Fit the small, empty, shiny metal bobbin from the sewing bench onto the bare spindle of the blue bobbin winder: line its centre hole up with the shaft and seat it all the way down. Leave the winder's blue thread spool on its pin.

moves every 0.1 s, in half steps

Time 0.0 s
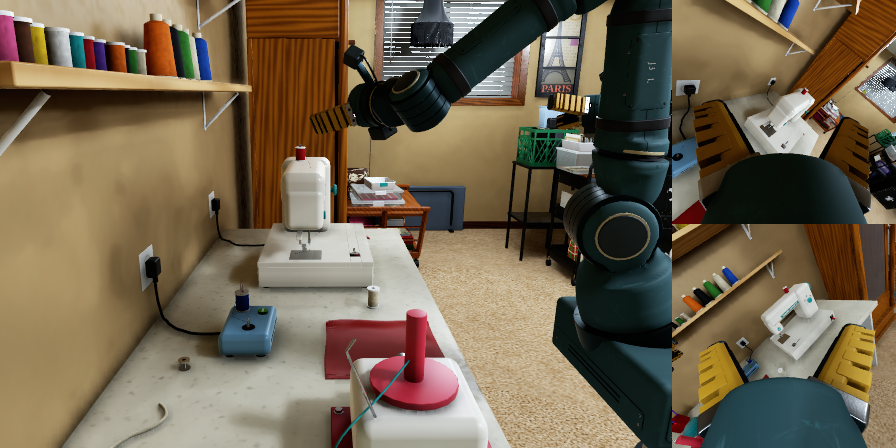C515 R626512540416507553552537577087e711462458 L505508472445507583574458553087e603458425

hold
L492506500499500496500
L479518498496500493500
L461534498491500486500
L444550497487498478500
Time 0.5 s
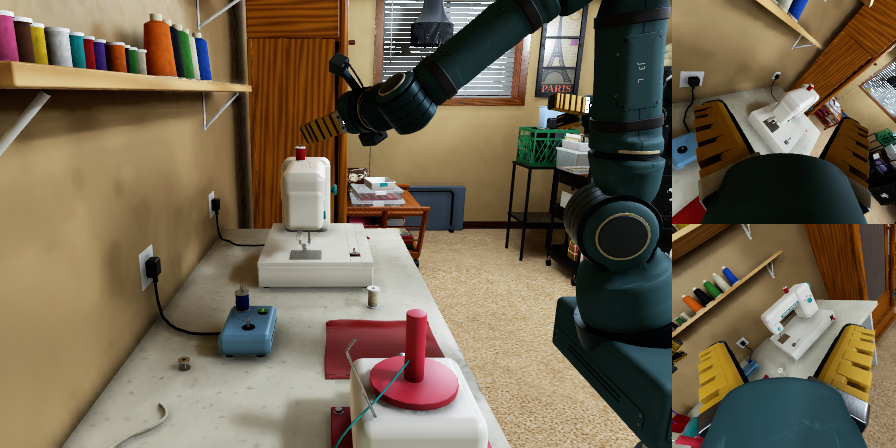C515 R626512540416507553552537577087e711462458 L501511472446513583572456554087e598459426

L431564494484496473500
L427574491484494471500
L429578490482492473500
L428582488480490473500
L432580485479490476500
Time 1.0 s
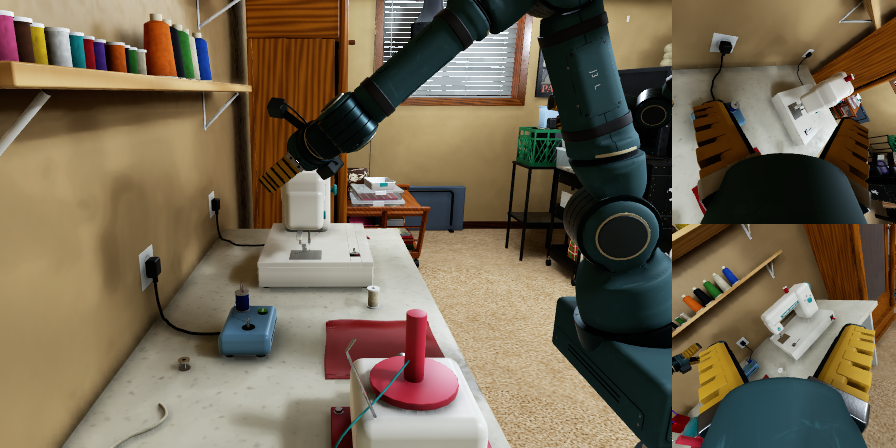C515 R626512540416507553552537577087e711462458 L480533469448542575554448567087e576463431

L436582485479490478463
L437584482480488480500
L437586482478488480500
L439584482478488482500
L441588481476486484500
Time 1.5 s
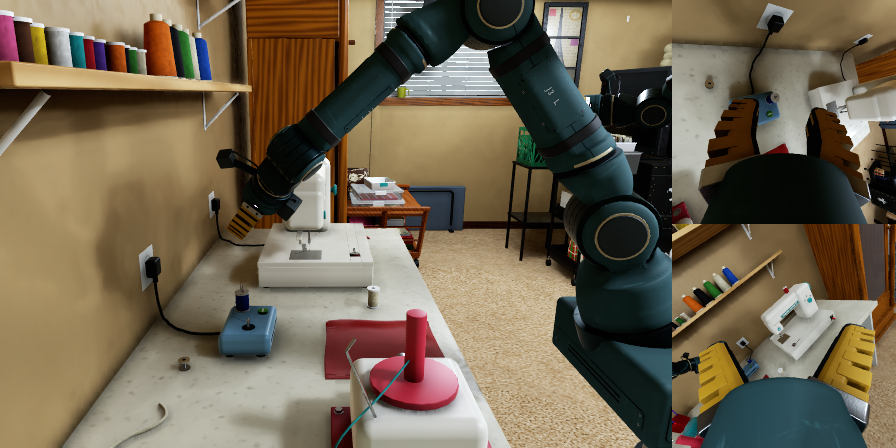C515 R626512540416507553552537577087e711462458 L463557464452565558537455581052e556474435

L445586481475486487500
L443590479475486489500
L443588481476486491500e439558521
L445590483474486493500
L447588482475488497500
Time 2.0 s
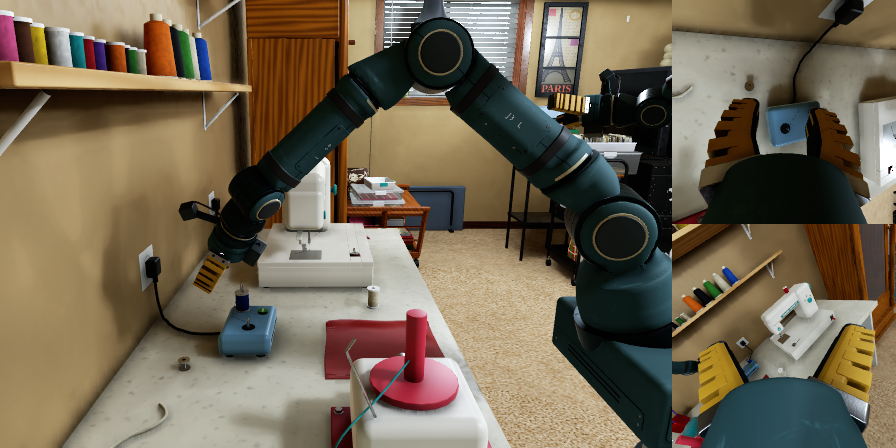C515 R626512540416507553552537577087e711462458 L449579459453580537524471593051e539489442

L448590486473488499500
L449590488474488501500
L450586494476490505500
L457578499479492506500
L466562503483496506500
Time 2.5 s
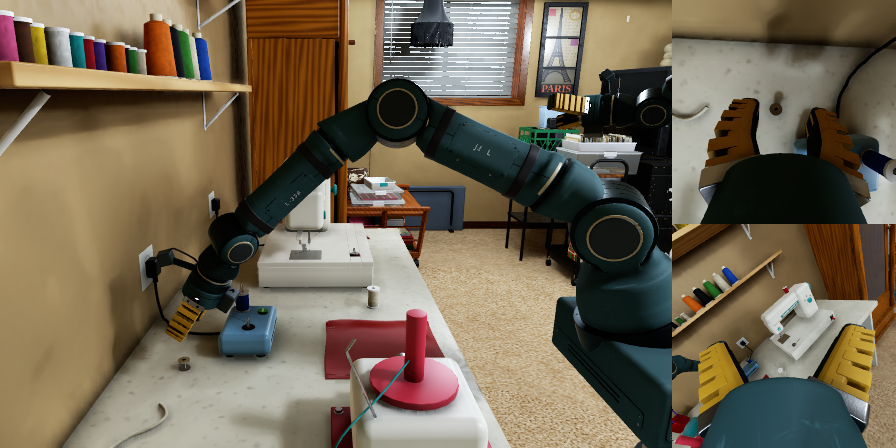C515 R626512540416507553552537577087e711462458 L434604457449585513515494599051e527510453

L476546503487498507500
L486528501491498506500
L492514502
hold
L500500500
hold
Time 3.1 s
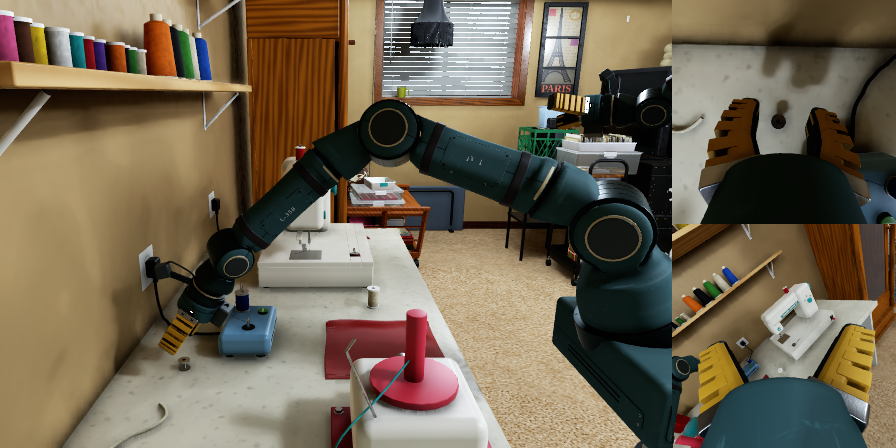C515 R626512540416507553552537577087e711462458 L431610457446584508514500599051e525518458

hold
L500504500500500500485
L500518498
L501532494500500500480
L501538496
L500536498
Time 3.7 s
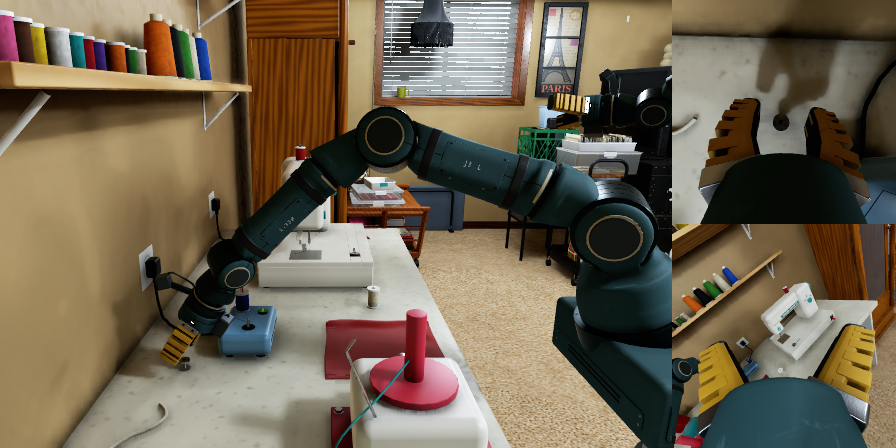C515 R626512540416507553552537577087e711462458 L431615456446584508514500599042e523521456

L500530500
L500522500
L500510498
hold
L500500500
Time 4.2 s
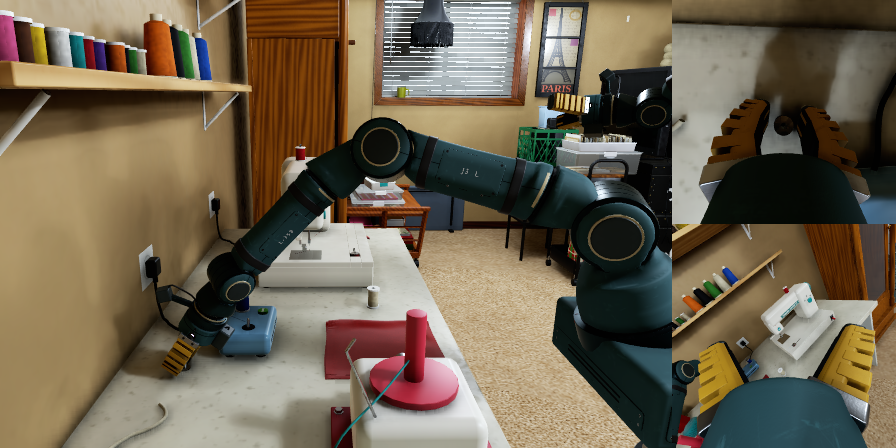C515 R626512540416507553552537577087e711462458 L431620456446584508514500599033e522525455

L500500502500500500481
hold
hold
hold
hold
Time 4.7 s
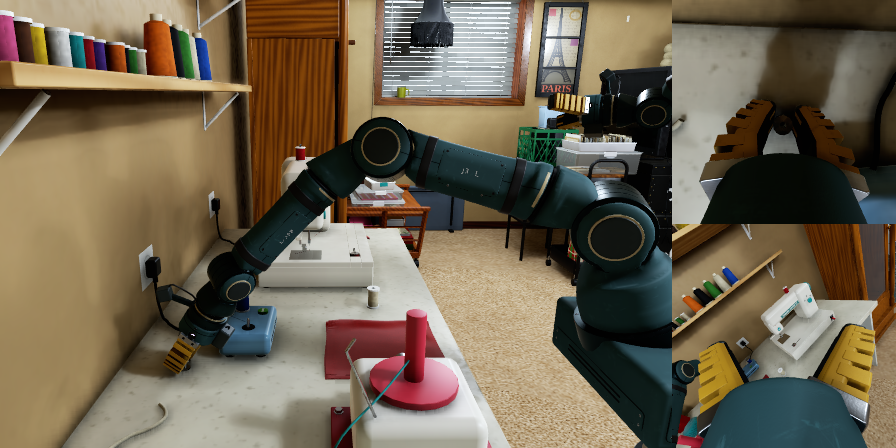C515 R626512540416507553552537577087e711462458 L431620456446584508514500599020e522525456

hold
hold
L500502500500500500493
L500502500500500500504
hold
hold
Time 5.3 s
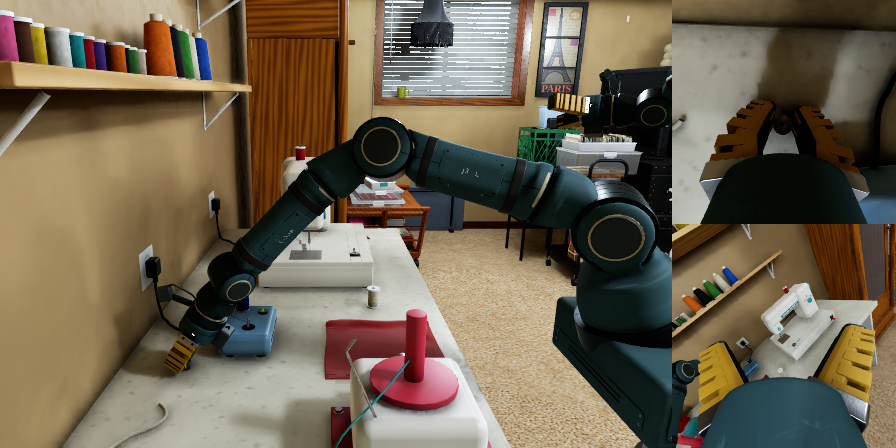C515 R626512540416507553552537577087e711462458 L431620456446584508514500599020e522525456

hold
hold
hold
hold
L500486500
L500466500
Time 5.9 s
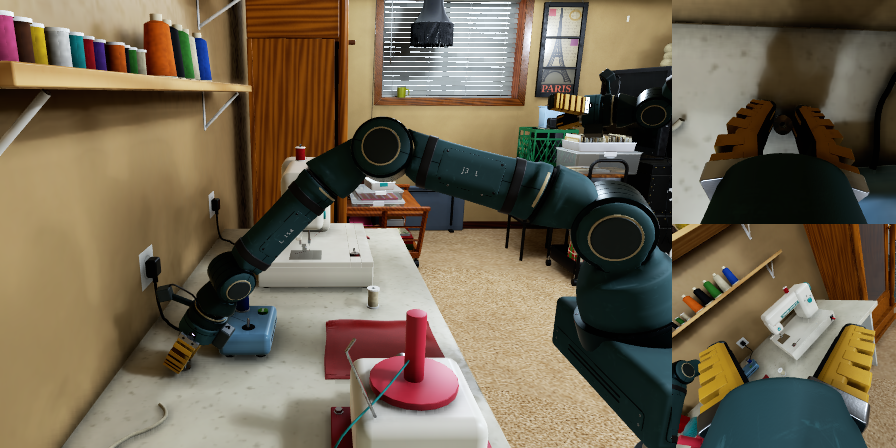C515 R626512540416507553552537577087e711462458 L431620456446584508514500599020e522524456

L506446507
L515438515
L531442530
L545454542
L553466550
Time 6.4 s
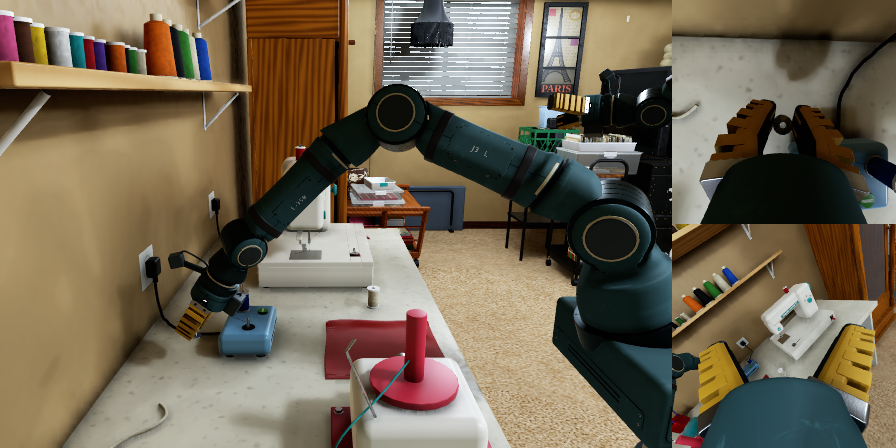C515 R626512540416507553552537577087e711462458 L438605462446584508514500599020e529510460

L554472552
L546480544
L533486532
L523490522
L515492515
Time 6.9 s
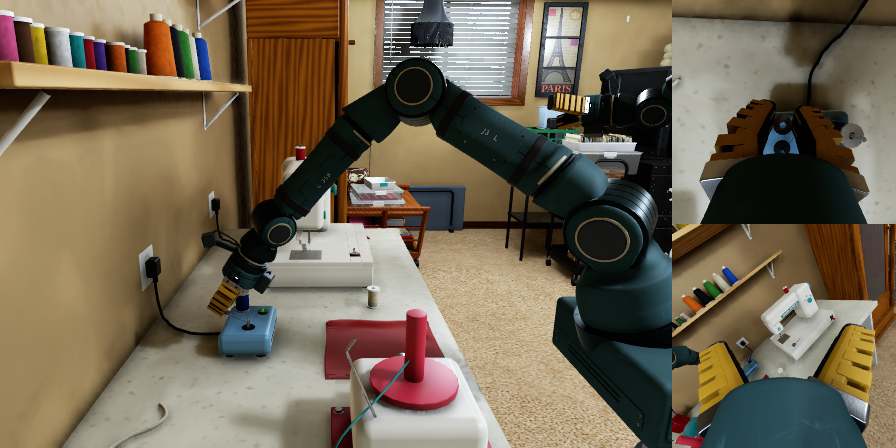C515 R626512540416507553552537577087e711462458 L449600473446584508514500599020e537501466

hold
hold
hold
hold
hold
L514500499
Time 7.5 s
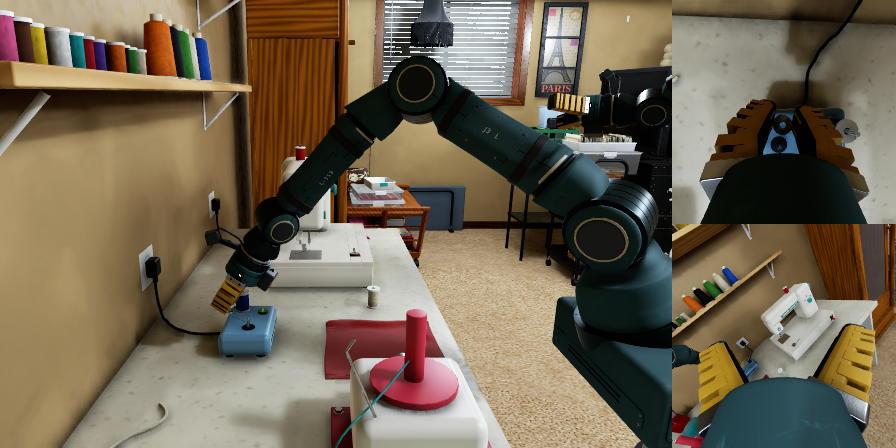C515 R626512540416507553552537577087e711462458 L449599473446584508514500599020e538501467

L528500498
L535500499
L535500499
L526504499
L518508496
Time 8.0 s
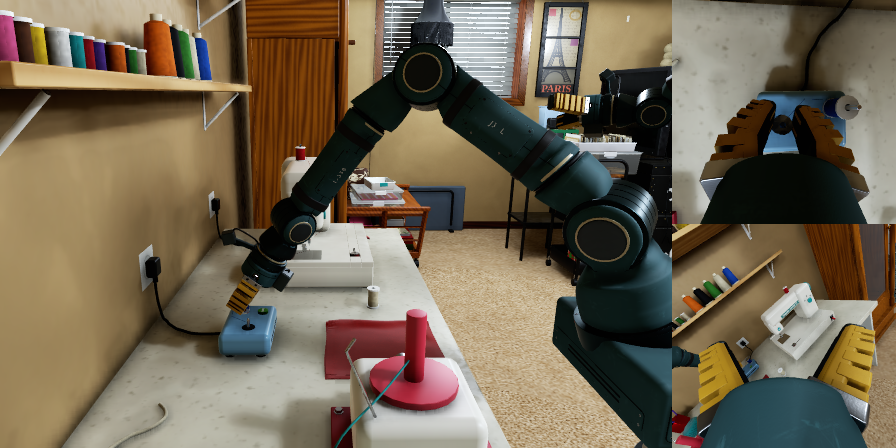C515 R626512540416507553552537577087e711462458 L457599473446584508514500599020e540495463

L510510498
L502510500
L500514500
L500514500
L500510500
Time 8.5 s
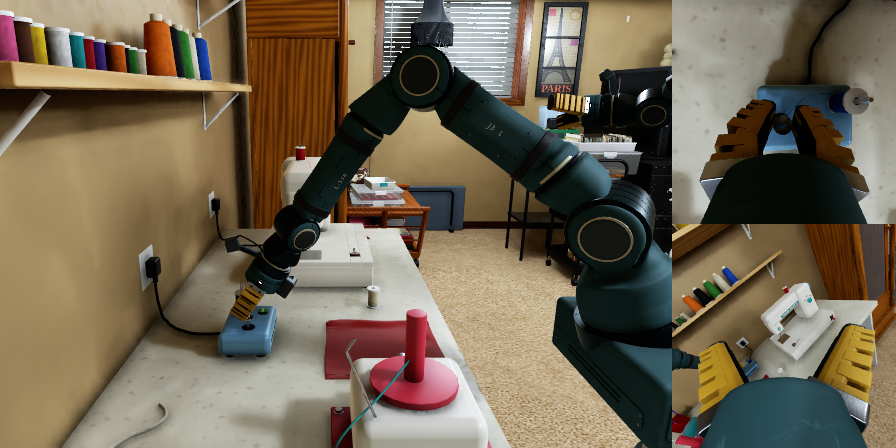C515 R626512540416507553552537577087e711462458 L459603473446584507514500599020e538496460

L500508500500500500513
L500506500
hold
hold
L498498500
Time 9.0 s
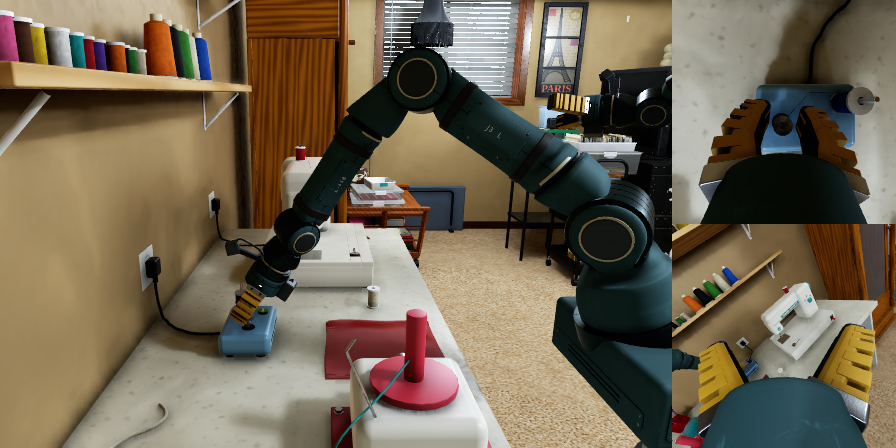C515 R626512540416507553552537577087e711462458 L459604473446584507514500599032e537497460

L498488500
L498478500
L498476500
L498482500
L498490500
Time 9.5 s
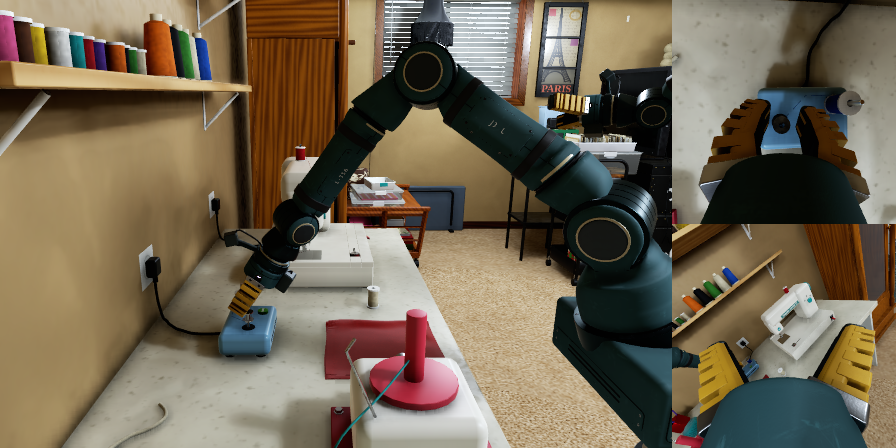C515 R626512540416507553552537577087e711462458 L458599473446584508514500599032e540495462

hold
hold
L500500500500500500468
hold
hold
hold
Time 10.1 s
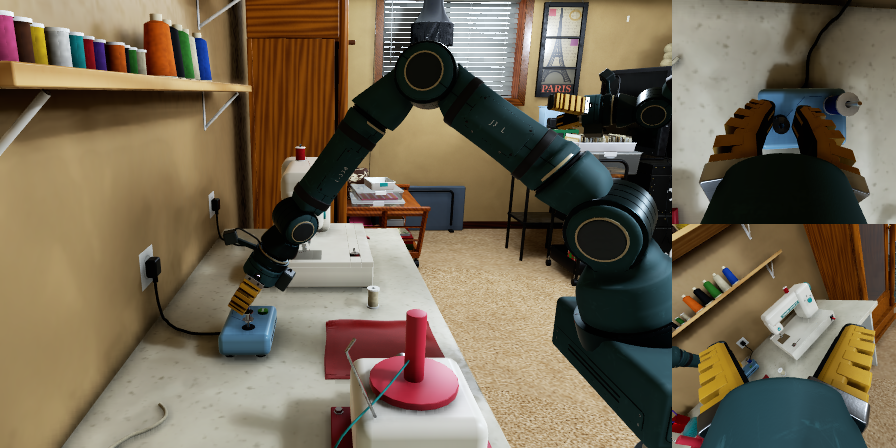C515 R626512540416507553552537577087e711462458 L458599473446584508514500599012e540495463

hold
hold
L500502500
L500508500
L500514500
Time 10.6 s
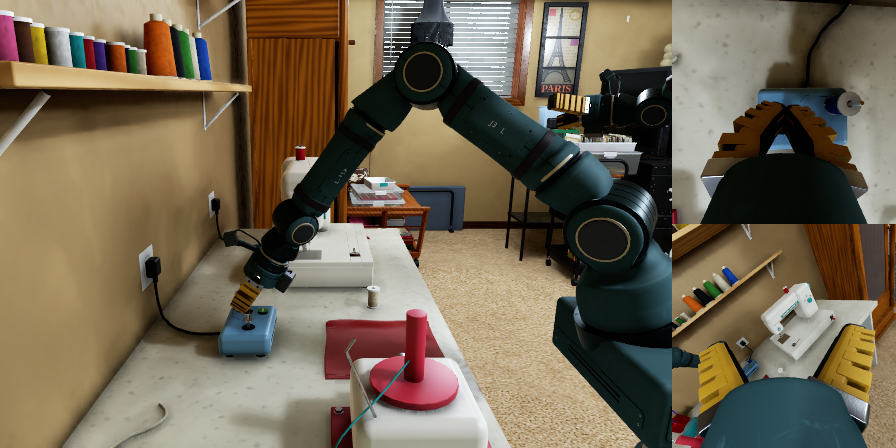C515 R626512540416507553552537577087e711462458 L458600473446584507514500599000e540495462

L500516500
L500516500
L502518500
L502520500
L500522500
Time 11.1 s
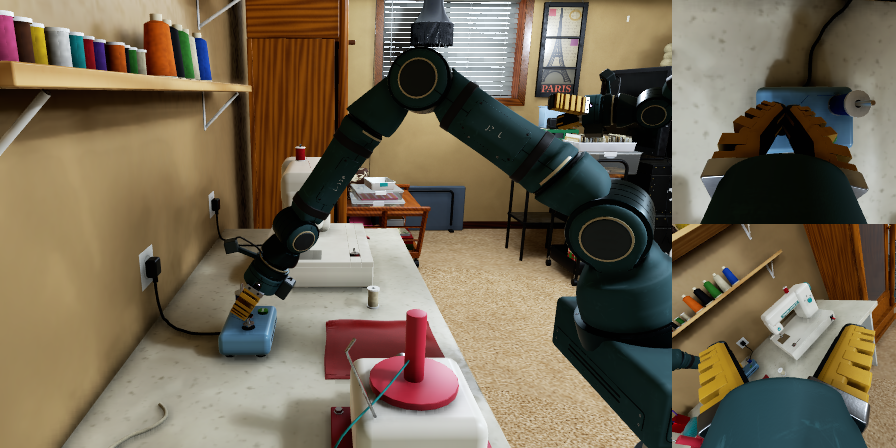C515 R626512540416507553552537577087e711462458 L458604473446584508514500599000e537497460

L500522500
L500522500
L502522500
L500522500
hold
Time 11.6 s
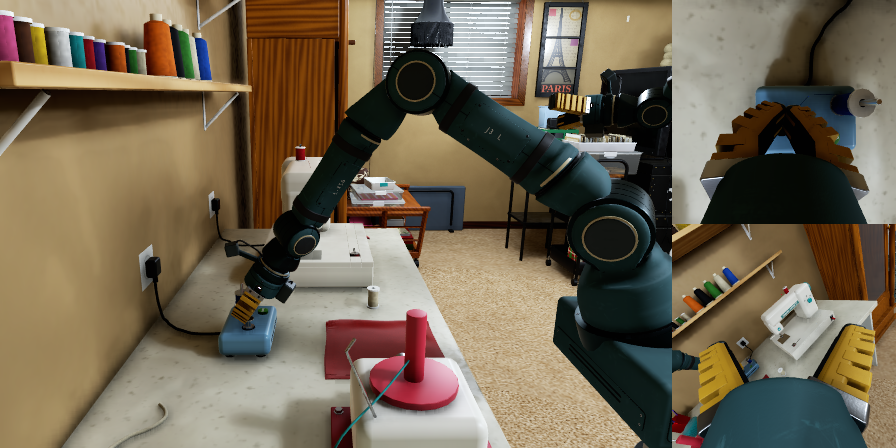C515 R626512540416507553552537577087e711462458 L458605473445583508514500599000e536498458

hold
L500512500
L500502500
L500496500
L500492500500500500528
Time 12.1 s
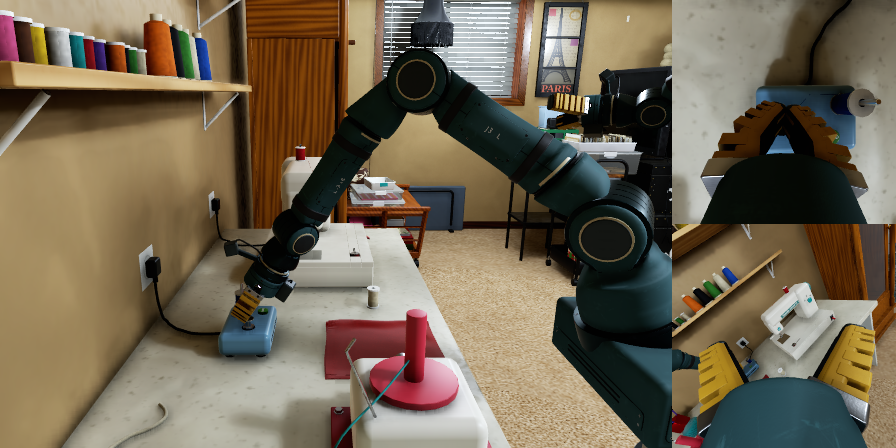C515 R626512540416507553552537577087e711462458 L458604473446584508514500599000e537497460

hold
hold
hold
hold
hold
hold
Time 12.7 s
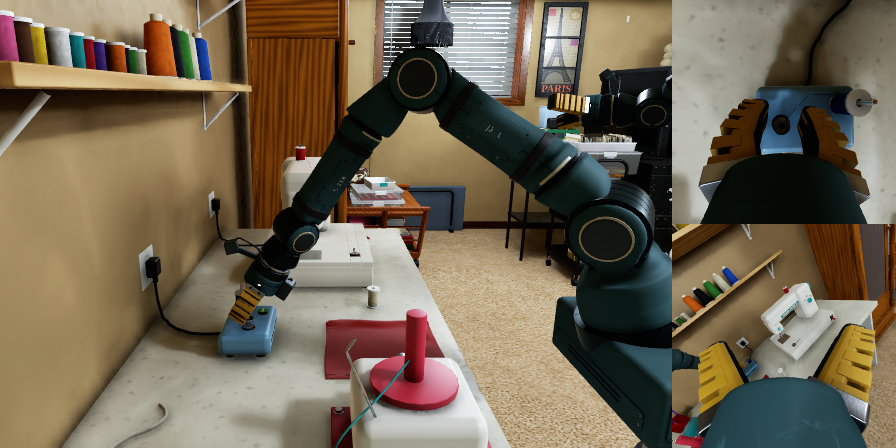C515 R626512540416507553552537577087e711462458 L458603473446584508514500599036e537497460

L500508500
L500516500
L502518500
L502514500
hold
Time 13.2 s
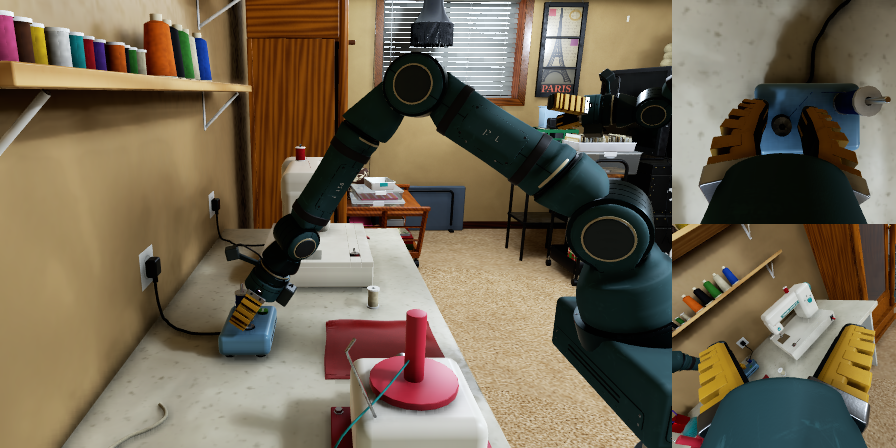C515 R626512540416507553552537577087e711462458 L458607473446584508514500599036e535499458

hold
hold
L500500500500500500481
hold
hold
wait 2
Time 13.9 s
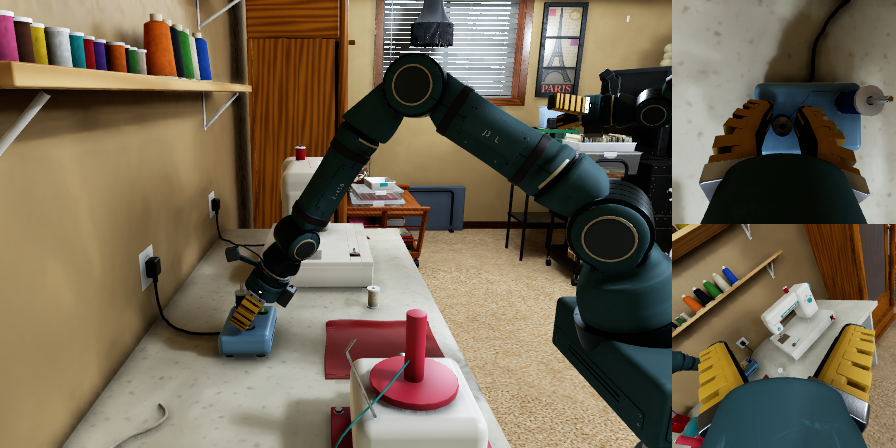C515 R626512540416507553552537577087e711462458 L459607473446584508514500599026e535499458

hold
hold
hold
L500498500500500500496
hold
L498496500
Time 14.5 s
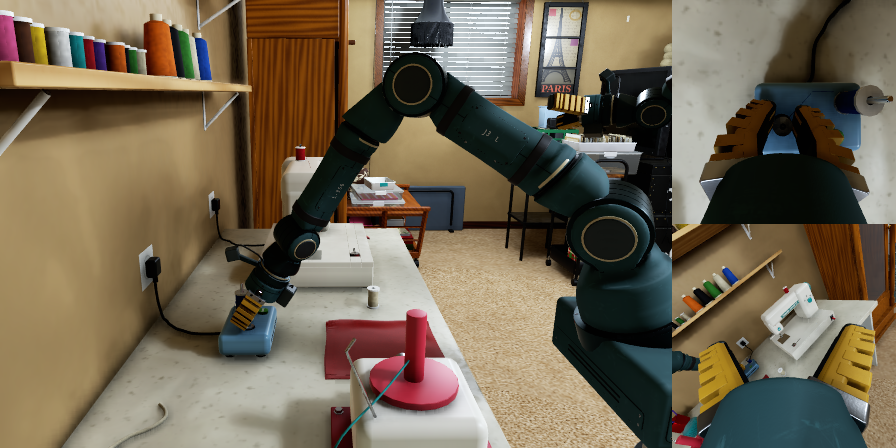C515 R626512540416507553552537577087e711462458 L459607473446584508514500599020e535499458

hold
hold
hold
hold
hold
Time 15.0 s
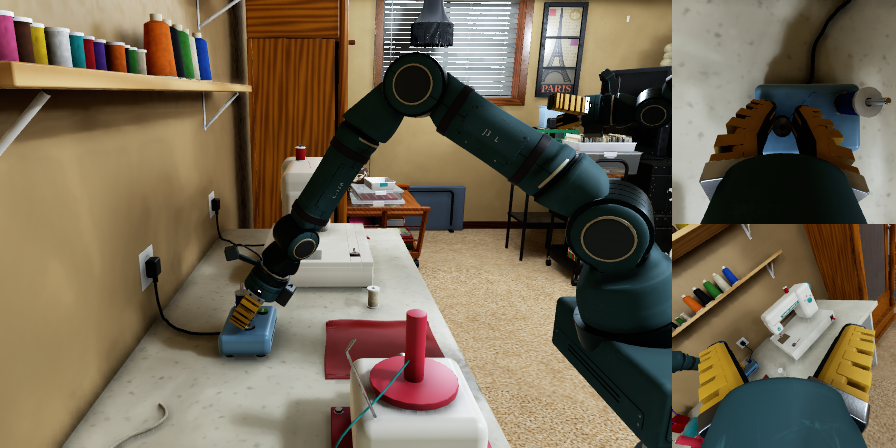C515 R626512540416507553552537577087e711462458 L458607473446584508514500599020e535499458

L502502500
L502504500500500500527
hold
L502504500
hold
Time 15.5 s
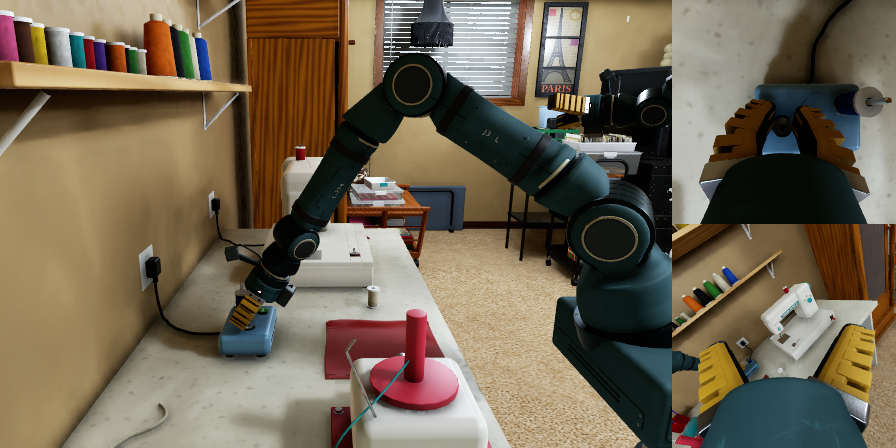C515 R626512540416507553552537577087e711462458 L458607473446584508514500599031e535499458

L502504500
hold
L500498500
L500486500
L500472500
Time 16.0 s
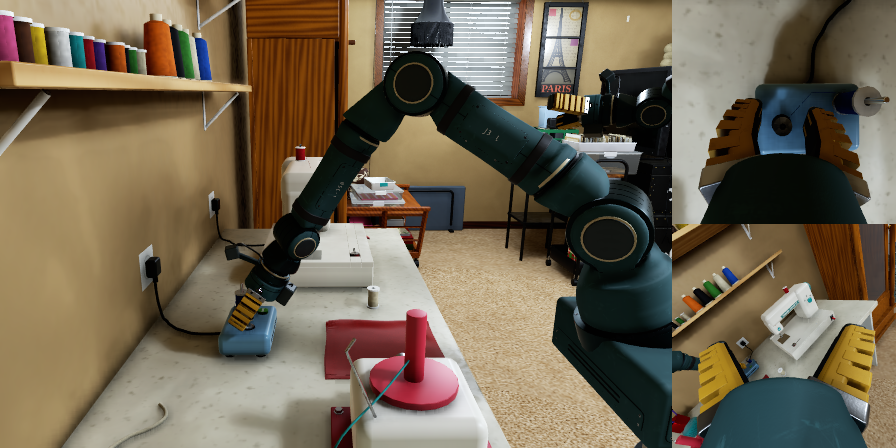C515 R626512540416507553552537577087e711462458 L458605473446584508514500599047e536498458

L504454499
L512440500500500500515
L526434497
L540438494500498498529
L544446493
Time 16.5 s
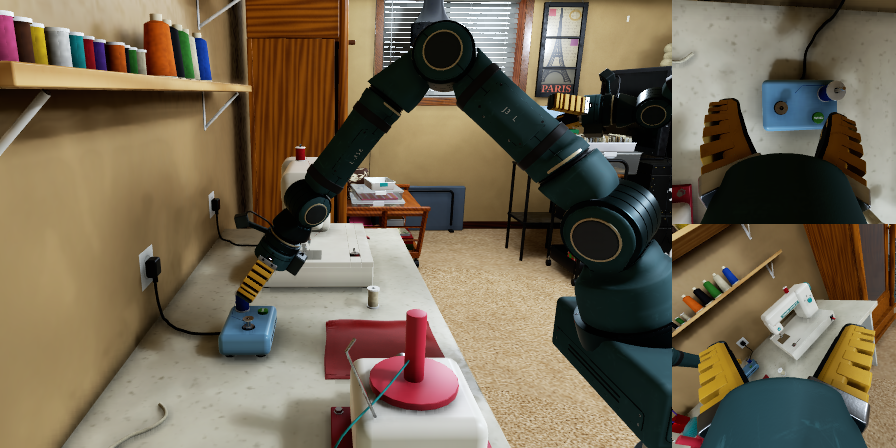C515 R626512540416507553552537577087e711462458 L464591472446584508513500599076e547487463

L542458495500500500508
L536468495
L529476494498500500503
L520484498
L512490500
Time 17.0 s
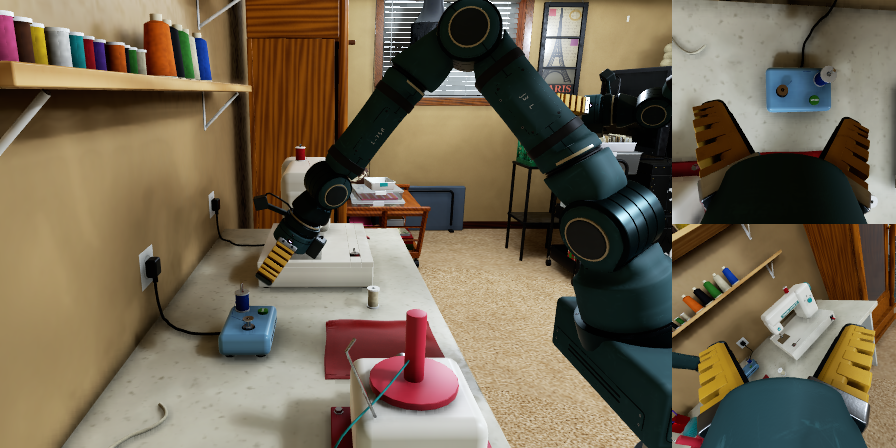C515 R626512540416507553552537577087e711462458 L473582471446584507513500599087e556479462

hold
hold
hold
hold
L500500500
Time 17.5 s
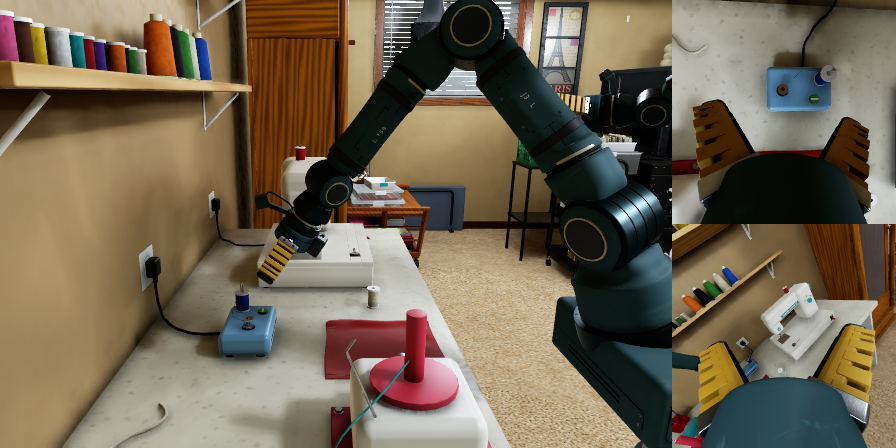C515 R626512540416507553552537577087e711462458 L473581471446584507513500599087e557479462

hold
hold
hold
hold
hold
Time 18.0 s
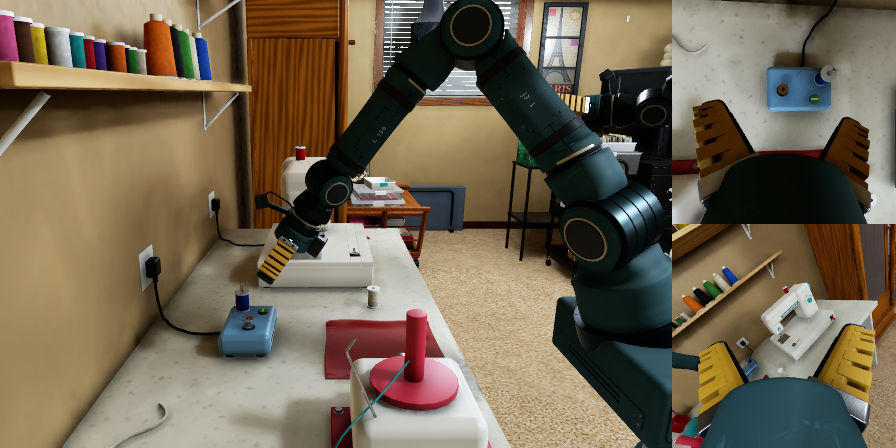C515 R626512540416507553552537577087e711462458 L473581471446584507513500599087e557479462

done
